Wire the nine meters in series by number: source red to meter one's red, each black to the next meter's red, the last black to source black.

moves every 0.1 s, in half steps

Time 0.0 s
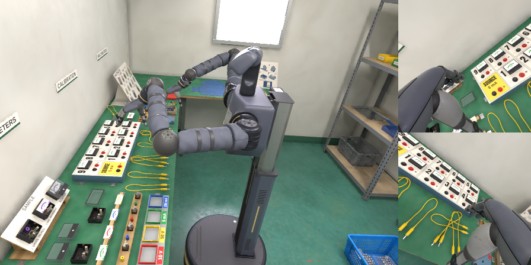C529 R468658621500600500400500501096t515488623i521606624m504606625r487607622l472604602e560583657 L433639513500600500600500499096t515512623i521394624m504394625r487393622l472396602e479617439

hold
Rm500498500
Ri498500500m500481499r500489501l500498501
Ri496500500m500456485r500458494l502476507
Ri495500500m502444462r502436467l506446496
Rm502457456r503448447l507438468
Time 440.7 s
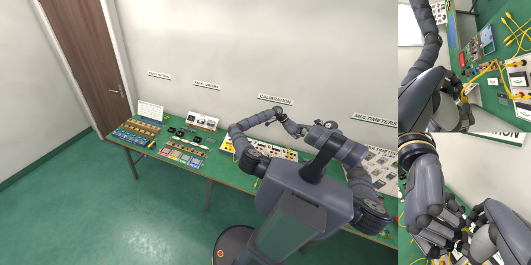C540 R673689472444582490482500598000t518536606i519556607m507545563r490543556l478542551e716679380 L673686471566573520475496597011t517472607i518435608m506456574r490460566l478461559e567674465

Li500505500
Lt500498500i500505500
Lt500503499i500505500
Li500505500
Li501505500
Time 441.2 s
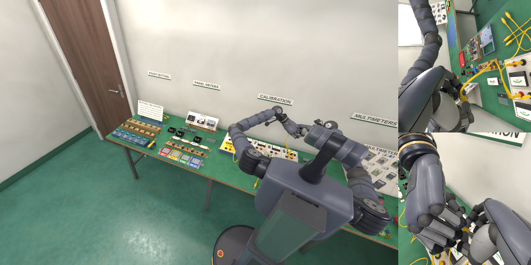C540 R673689472444582490482500598000t517536606i519556607m507545563r490543556l478542551e716679380 L673686471566573520475496597005t517470606i518442608m506457574r490460566l478461559e567674465

Lt500501500i501505499
Li501506499
Lt501495499i501505497m500500499r500500499
Lt501487494i502511492m500500497r500500497l501500498
Lt503480490i504517486
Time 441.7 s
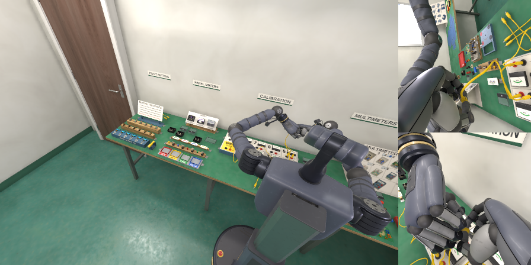C540 R673689472444582489482500598000t517536606i519556607m507545563r490543556l478542551e716679380 L673686471566573520475496597002t518468606i519446608m506456573r490460565l478461559e567674465

Lt502480488i504520484m500500497r500500497l501499497
Lt502480489i504522484m500500497r500500497
Lt502484491i504518487m500500497l501500498
Lt502489494i503515490m500500497r500500497l500500498
Lt501491494i502513491m500500497l500500498
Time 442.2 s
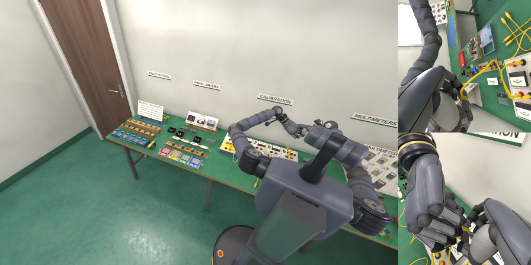C540 R673689472444582489482500598000t517536606i519556607m507545563r490543556l478542551e716679380 L673686471566573520475496597001t517467607i519445609m506456568r490460561l479460556e567674465

Lm500500497r500499497l500500498
Lm500500497r500499497l500499498
hold
Lt501491495i501513491m500499498r500499498l500499498
hold
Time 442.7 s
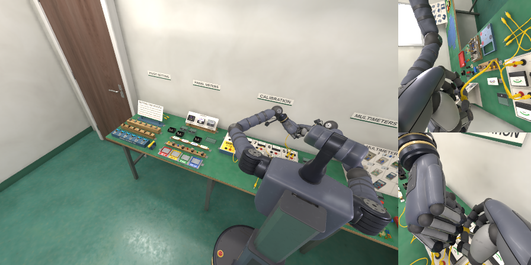C540 R673689472444582490482500598000t517536606i519556607m507545563r490543556l478542551e716679380 L673686471566573520474496597001t518466607i520445609m506456564r490459557l478459552e567674465

Rt502514494i504484488
Rt501505498i501494496 Lm500499499r499499499l500499499
Rt500499500i500501500
Rt500498500i500502500
Rt500496501i500503499
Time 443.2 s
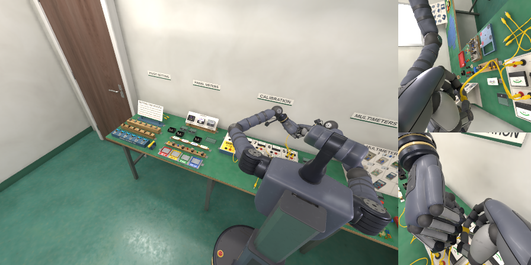C540 R673689472443582489482500598002t517535606i518558608m507545563r490543556l478542551e716679380 L673686471566573520475496597002t518467607i518445609m506455563r490458556l478458551e567674465

Rt500495501i500503499
Rt500491500i499509500m500499505r500498503l500499501
Rt500495500i499508501m500498507r500499503l501498505
Ri499505501m500498508r500498507l500499504
Rm499500506r500500504l500499503
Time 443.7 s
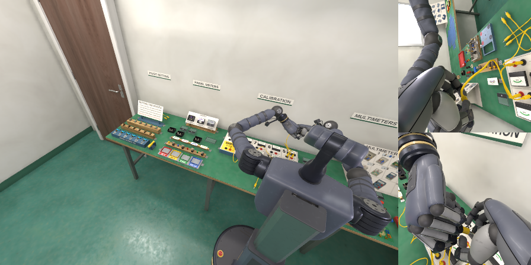C540 R673689472444582489482500598013t517527606i518567608m507543570r490542560l478540555e716679380 L673686471566573520475496597002t518467607i518445609m506455563r490458556l478458551e567674465

Rm499501504r500500504l500500502
R507496501r500500502
R519490503r500500502l501500502
R537486510m500500501r500500502
R556486513r500500502l500500502 L501500501
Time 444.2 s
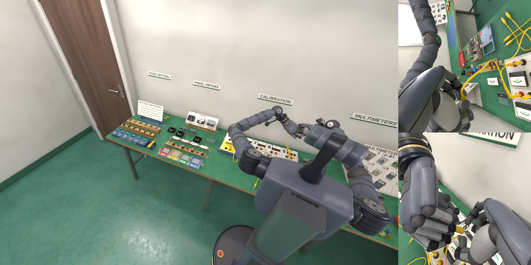C540 R676688473443582489482500598013t517527607i517567608m506544573r490541564l479540557e716677381 L673686471566573520475496597002t518467607i518445609m506455563r490458556l478458551e567674465

R571488511r500499501l500500502 L500500503496494502500
R579490502500502497500r500499501 L500502506490488505500
R571488476500506492500 L499506507485482508500
R557482444500510489500e554502444 L500506508481476509500
R547480419500512489500e569506422 L500506508478472509500t499491495i503514491r500499500
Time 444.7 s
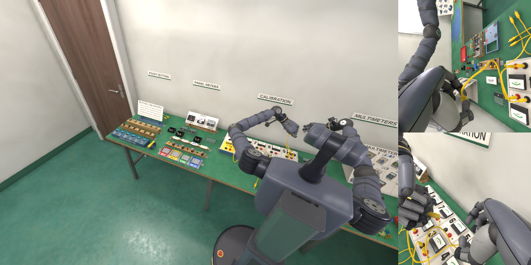C540 R695684470447584492486501599013t517527607i517567608m506543574r490540566l478540559e723673376 L672688473560578520462505593002t518467607i518445609m506455563r490458556l478458551e567674465

R540478406501514487500e566510414 L500506508478470509500
R537478404499514486500e557506414 L500508511478472509500
R536476405499512486500 L499508513478472509500
R536478405498512487500 L499508516478470509500
R536476405498514487500 L499508513478470509500
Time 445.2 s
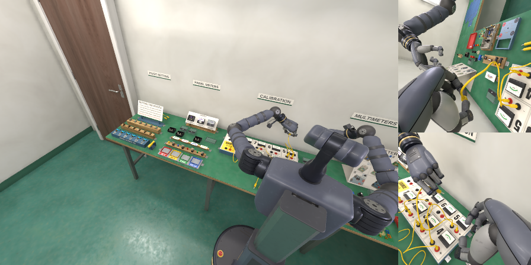C540 R705679447456590497497501600013t517527607i517567608m506543574r490540566l478540559e738674353 L672690476548586518441517579002t518467607i519445609m506455563r490457556l478458551e565673465

R537476404499514486500 L500508511478472509500
R537478404499512486500 L499508513478472509500e496492502
R537478406498512487500 L501508514478472509500e496490502
R536476408498512487500 L498508514478472509500
R534476407499512486500 L498508514478472509500
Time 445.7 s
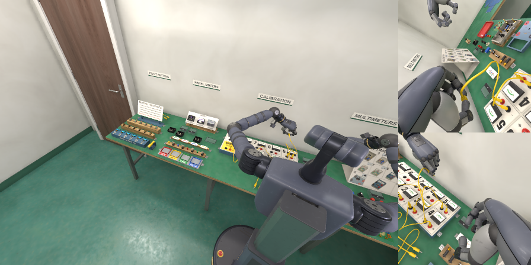C540 R716673420469595503511501599013t517527607i517567608m506543574r490540566l478540559e744671329 L672693479535593509419526553002t517467607i519445609m506455563r490457556l478458551e565672465

R534478407499512486500 L499508513478470509500
R531480419498512487500 L499508513478470509500
R526484437498510490500 L501508514478472509500
R515492463 L499510516478472509500
R506498484499502499500 L499510516478472509500
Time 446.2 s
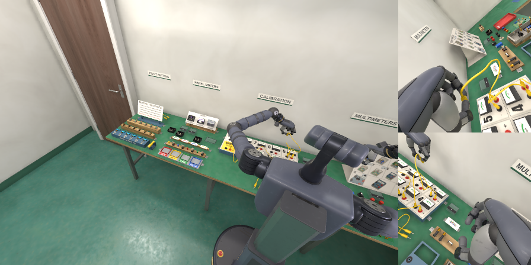C540 R724668401479598505521499598013t517527607i517567608m506543574r490540566l478540559e745666310 L671695482527596498407526527002t517467607i519445609m506455563r490457556l478458551e565671465

R503498497 L499512516478472509500
R501498499 L501516514478472509500
L499532513478470509500
L499550510478470509500e496506499
L498568509478472509500
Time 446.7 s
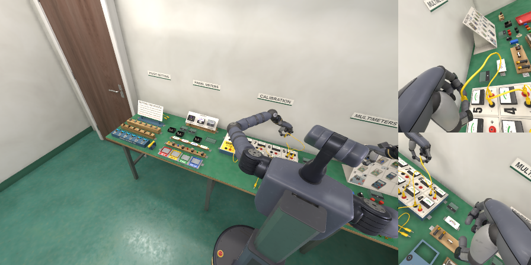C540 R724668400479598504521500598013t517527607i517567608m506543574r490540566l478540559e745666309 L671703485520596482402519493002t517467607i519445609m506455563r490457556l478458551e565672465

L499578510478472509500
L499586507478472509500
L500586506481474509500
L499580504485480508500
L500570503487486505500
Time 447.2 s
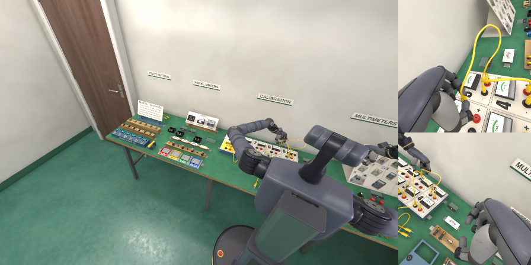C540 R724668400479598504521500598013t517527607i517567608m506543574r490540566l478540559e745666309 L671722487518594470405508469002t517467607i519445609m506455563r490457556l478458551e566679464

L499552501494492503500e508514497
L499532501
L499512501
hold
hold
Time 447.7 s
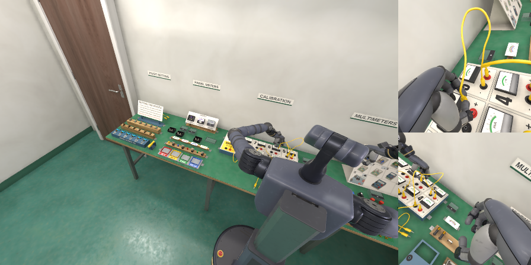C540 R724668400479598504521500598013t517527607i517567608m506543574r490540566l478540559e745666309 L670732487518593467407505464002t517467607i519445609m506455563r490457556l478458551e567682463

L501500499
hold
hold
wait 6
L499510499
L499522499
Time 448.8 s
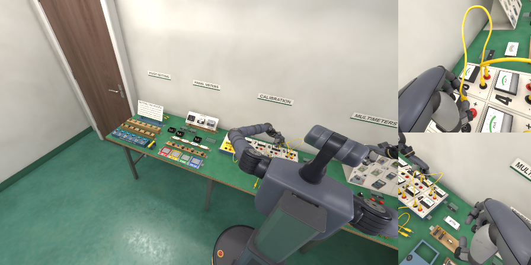C540 R724668400479598504521500598013t517527607i517567608m506543574r490540566l478540559e745666309 L671733487518593467407505464002t517467607i519445609m506455563r490457556l478458551e567682463

L499532499500498500500
L499532499
L499524499
L500514500
hold
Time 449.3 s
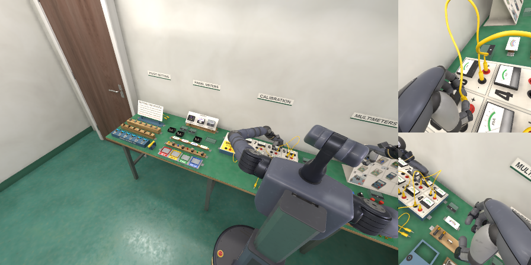C540 R724668400479598504521500598013t517527607i517567608m506543574r490540566l478540559e745666309 L670740487518593467407505464002t517467607i519445609m506455563r490457556l478458551e568685462

L500502500
hold
hold
hold
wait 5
L500504500
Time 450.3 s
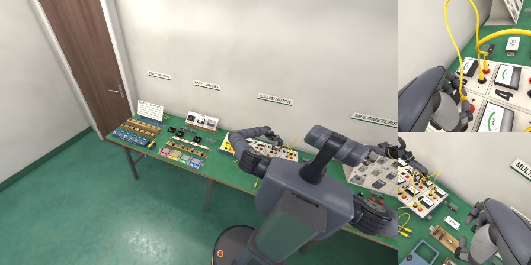C540 R724668400479598504521500598013t517527607i517567608m506543574r490540566l478540559e745666309 L670740487518593467407505464002t517467607i519445609m506455563r490457556l478458551e568685461

L500508500
L500508500
L500508500
L499508499
L499508499
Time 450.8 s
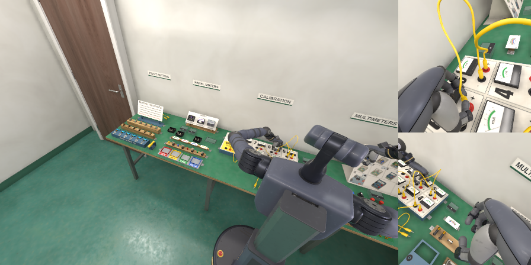C540 R724668400479598504521500598013t517527607i517567608m506543574r490540566l478540559e745666309 L670742487518593467407505464002t517467607i519445609m506455563r490457556l478458551e568686461

L500508500
L500510500t499490494i503515489
L499512501t500488493i504517488
L499512501t500486491i504519486
L500512500t501484490i505521484
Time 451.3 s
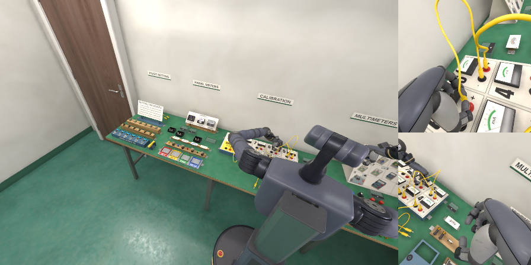C540 R724668400479598505521500598013t517527607i517567608m506543574r490540566l478540559e745666309 L670742487519593467407506463002t517467607i519445609m506455563r490457556l478458551e568687461

R500500503 L499514499t501481488i505522482
Lt502479487i506524480
L500512500
L500510500
Li505523481
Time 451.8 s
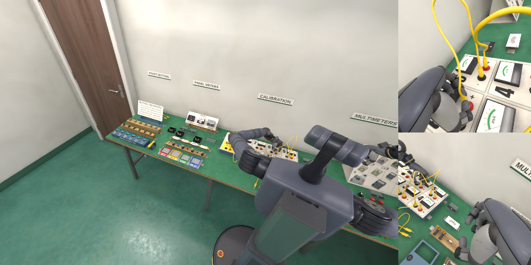C540 R724668400479598504521500598013t517527607i517567608m506543574r490540566l478540559e745666309 L670743487518593467407506463002t517467607i519445609m506455563r490457556l478458551e568687461

hold
L500510500
Li505524480
hold
hold
L500514500
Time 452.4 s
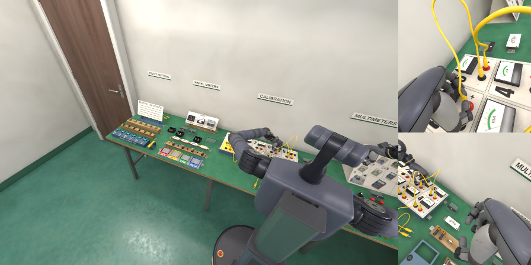C540 R724668400479598505521500598013t517527607i517567608m506543574r490540566l478540559e745666309 L670744487518593467407506463002t517466607i519445609m506455563r490457556l478458551e568688461

L500518500
L499520499
L499522499
hold
L499524499
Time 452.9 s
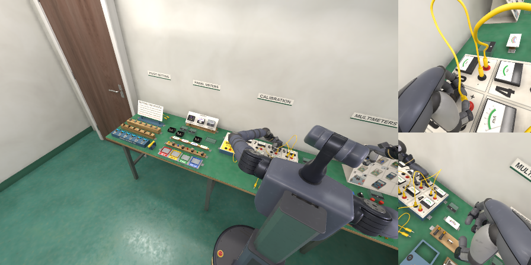C540 R724668400479598505521500598013t517527607i517567608m506543574r490540566l478540559e745666309 L670744487519593468407506463002t518466607i519445609m506455563r490457556l478458551e569688460

hold
L499524499
L499526499
hold
Lt503478486i505523483
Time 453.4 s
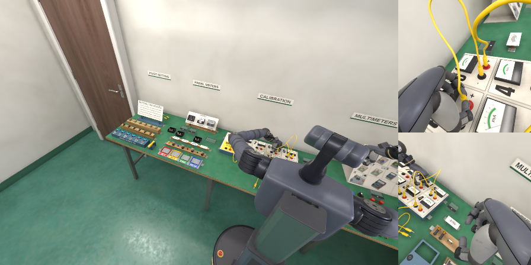C540 R724668400480598505521500598013t517527607i517567608m506543574r490540566l478540559e745666309 L670745487519593468407506463002t517466607i519445609m506455563r490457556l478458551e569689460

L501516499
hold
L500510497
hold
hold
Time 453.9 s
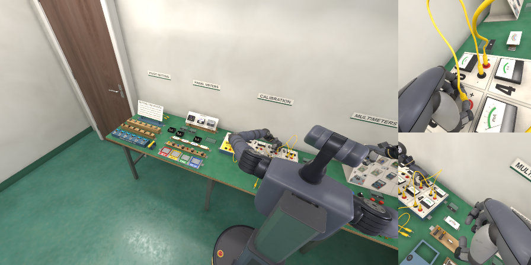C540 R724668400479598504521500598013t517527607i517567608m506543574r490540566l478540559e745666309 L670746487519593468407506463002t518467607i519445609m506455563r490457556l478458551e569689460

hold
L500502500t501482488i504520486
L500502497t501487493i503514491
L500502497t500495497i501505497
Lt500501500i500499500
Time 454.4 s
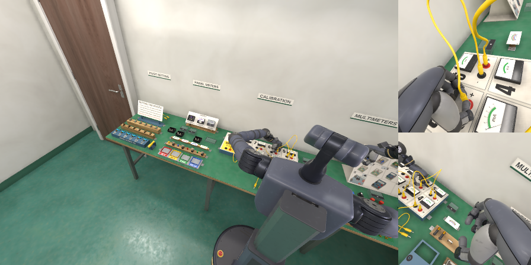C540 R724668400479598504521500598013t517527607i517567608m506543574r490540566l478540559e745666309 L670746487518593467407505463002t518467607i519445609m506455563r490457556l478458551e569689460

Lt500502500i500498500
Lt500504500i499497500
Lt500505500i499496500
Li499493499m500501505r500502503l500502503
Lt500500499i500495499m500502507r500501503l501503505
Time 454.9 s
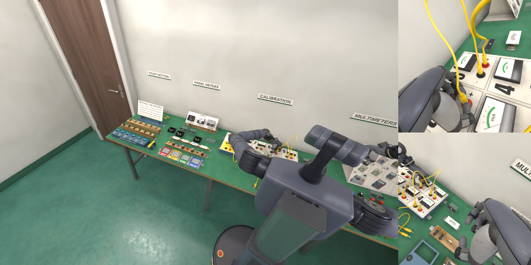C540 R724668400479598504521500598013t517527607i517567608m506543574r490540566l478540559e745666309 L670747487518593467407505464010t518472607i518440609m506455563r490457556l478458551e569689460

L500496500501500501500t500497499m500501508r500502507l501503505
L499486501507500504500i500500499m500501507r500501503l501501505
L499474501513500509500r500500502
L499468501515500514500t499499500m500500502r500500502l500500503
L499470501513500512500m500500501
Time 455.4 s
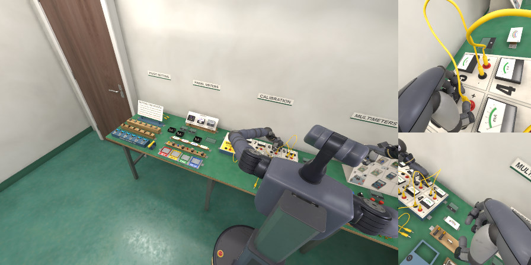C540 R724668400479598504521500598013t517527607i517567608m506543574r490540566l478540559e745666309 L670742487512596474407502464007t518469606i518437608m506457573r490459562l478461558e568684462

L500482503509500508500r500500502
Lm500500501r500500502
L500500500
Lt500496500i500504500r500501502
Lt500495500i500505500
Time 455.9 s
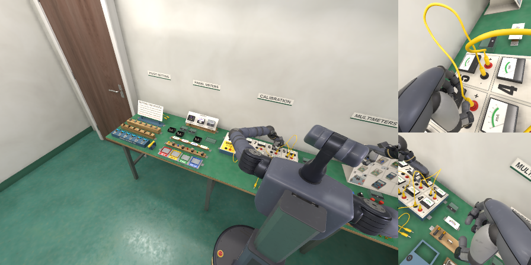C540 R724668400479598504521500598013t517527607i517567608m506543574r490540566l478540559e745666309 L670740488509597478407500464006t517468606i518438608m506457574r490459565l478461559e569682463

hold
Li501505500
Li501505500
Lt500499500i501505500
Lt500498500i500505500
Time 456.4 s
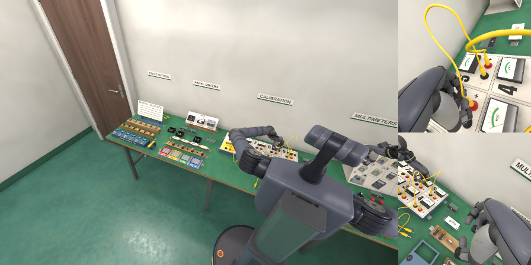C540 R724668400479598504521500598013t517527607i517567608m506543574r490540566l478540559e745666309 L670740488509597478407500464000t517463606i519445608m506457574r490460566l478461559e569682463

Lt500497500i500505499
Li500505499
Lt500500499i500501499
Lt501496498i501504497m500500499r500500499l501500499
Li501505497m500500497r500500497l501499498
Ll501500497
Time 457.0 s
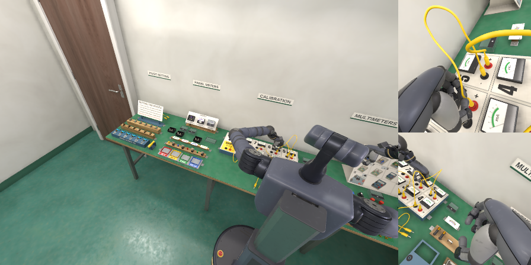C540 R724668400479598504521500598013t517527607i517567608m506543574r490540566l478540559e745666309 L670740488509597478407500464000t518463606i519447608m506457573r490460565l479461558e569682463

Lt500495498m500500497r500500497
Lt500494497i501506496m500500497r500500497l500500498
Lm500500497l500499498
Lt501493497i502507496m500500497r500499497l500499498
Lt501492496i502508495m500500497l501499498
L500506500m500500497r500499497l500499498
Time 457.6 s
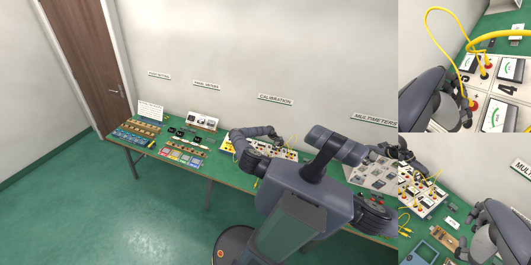C540 R724668400479598504521500598013t517527607i517567608m506543574r490540566l478540559e745666309 L670740488509597478407500464000t518463606i521447608m506457567r490459560l479460554e569682463

L499512499m500500497l500499498
L500518497
L499524499m500499498r500499498l500499498
L499528499
L497530500
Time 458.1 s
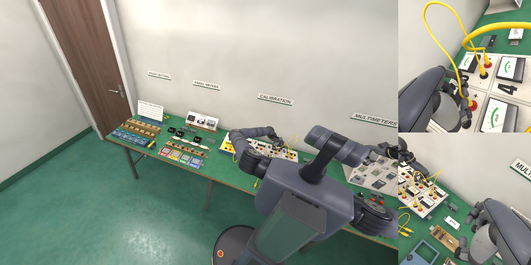C540 R724668400479598505521500598013t517527607i517567608m506543574r490540566l478540559e745666309 L670741487510597478407501464000t517463605i523447608m507456564r490458557l478458551e569683462

L497530500m500499499r499499499
L497536500
L497542500
L497546500
hold
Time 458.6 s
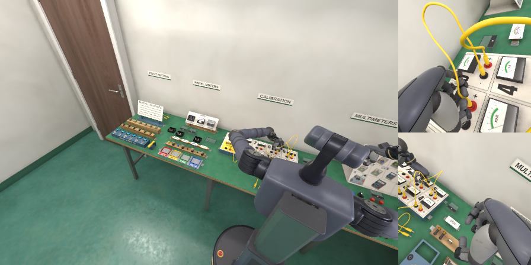C540 R724668399480598505521500598013t517527607i517567608m506543574r490540566l478540559e745666309 L670742487511597479407503464000t516463603i523447606m506455563r489458556l478458551e570684462

hold
hold
L496550502
L496556502
L494558500
hold
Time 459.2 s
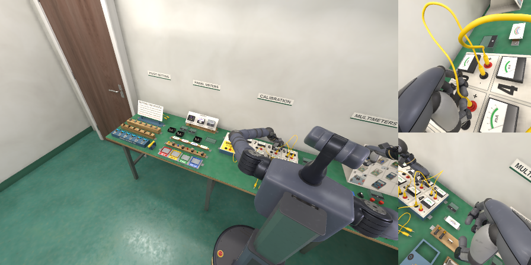C540 R723668399480598505521499598013t517527607i517567608m506543574r490540566l478540559e745666309 L670742487512597480407504464000t516463602i523447605m506455563r489458556l478458551e570684462

L496556502
hold
L496558502
L496562502
L496568502
L496570502
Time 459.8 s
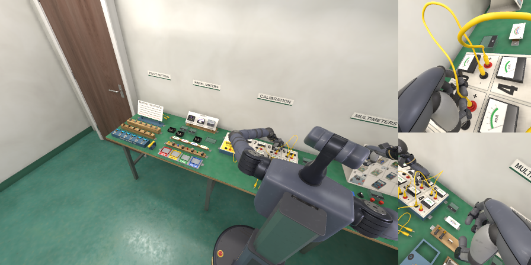C540 R723667398480598505521499598013t517527607i517567608m506543574r490540566l478540559e745666309 L670742487512597480407504464000t516463602i523446605m506455563r489458556l478458551e570685462

hold
hold
L497536503e503500500
L497508503t501494500i497508499e499488504
L500502503t501498499i499503499e500490503
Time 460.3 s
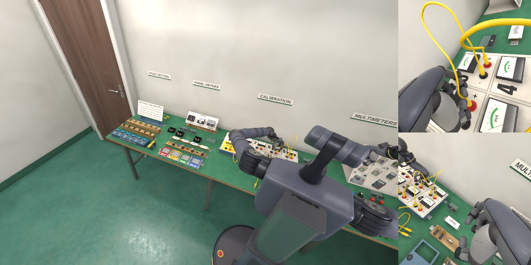C540 R724668400479598504521500598013t517527607i517567608m506543574r490540566l478540559e745666309 L670742487509597478407501464000t515464604i521447607m506455563r489458556l478458551e569683462

L499504501t501501498i501499498
L497504503t501502499i502498498
L500500506t500504500i501496499
R501502501 L499492510t500505501i502495500
L494486516t500505501i499491501m500501505r500500503l501502503
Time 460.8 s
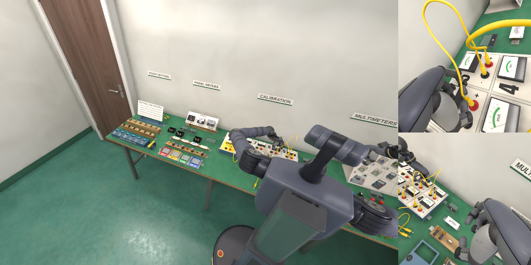C540 R725668400479598504521500598013t517527607i517567608m506543574r490540566l478540559e745666309 L670741489509597478407500464004t516468603i524442605m506455563r489458556l478458551e569682463

L488468525t501503502i497492502m500501506r500501504l500501503
L487448532t501502502i495494502m500500506r501502507l501502505
L489424530t501501502m500500506r500500504l500501503
L491410524i497499501m500500505r500500504
L491398516t500501501m500501504r500500502l500500502
